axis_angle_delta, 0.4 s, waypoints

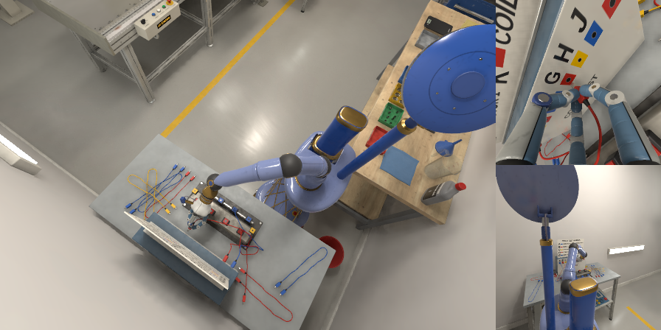R 634 -362 199, 78 -1 -63, -63 1 -78, 5, tips 0 -6 144, 12 4 146, -12 3 147. Base. Camera 660 -134 1315, -35 -15 -92, -54 84 7

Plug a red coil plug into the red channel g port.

position: 0.8 -0.1 0.1; rotation: 0.00 0.00 1.00 3.0; gripper: 0.3; thumb: 0.0 1.0 -0.6; index: -2.0 -1.0 -1.3; middle: 2.4 -0.8 -1.5
base: 0.0 0.0 0.0
